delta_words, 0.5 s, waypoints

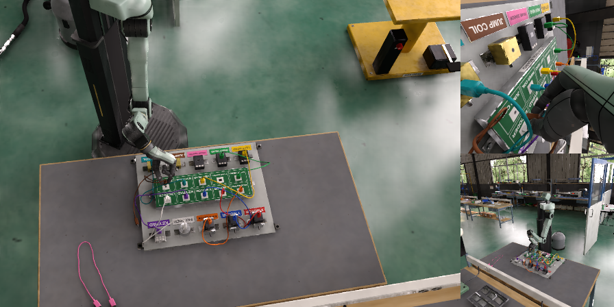R -128 1865 884, 5 73 -68, 98 9 17, 2, tips 18 41 149, 21 69 150, 8 54 76, -14 52 67. Base. Camera 2754, 7 87 48, 100 -8 0

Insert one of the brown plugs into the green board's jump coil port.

R down 10 away 3 tipaway 0 close 2t502508498i501491497m500500500r500499500
